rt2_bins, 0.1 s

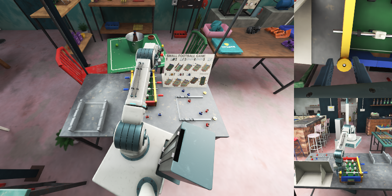R 199 -677 99, 1 1 -100, 83 56 1, 37. Base. Head -67 56. Camera -49 84 812, 22 -51 -83, -92 -39 0

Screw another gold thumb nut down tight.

0 128 128 128 127 128 172 158 128 128 128 128 128
